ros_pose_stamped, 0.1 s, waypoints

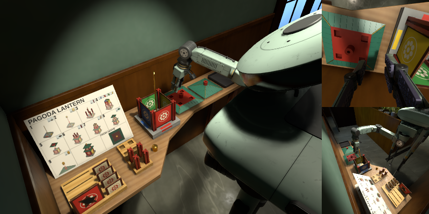R 727 -306 182, 24 2 -97, -7 100 0, 36. Base. Camera 56 422 889, 56 -50 -66, -69 -73 -4
pose: {position: {x: 0.7272, y: -0.3055, z: 0.1817}, orientation: {x: -0.035, y: 0.992, z: 0.005, w: 0.122}}
gripper: {position: 0.0356}
base: {forward: 0.0000, left: 0.0000, turn_left: 0.000}

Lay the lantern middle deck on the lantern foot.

pose: {position: {x: 0.7460, y: -0.3840, z: 0.1299}, orientation: {x: -0.103, y: 0.972, z: 0.024, w: 0.212}}
gripper: {position: 0.0480}
base: {forward: 0.0001, left: 0.0001, turn_left: 0.000}
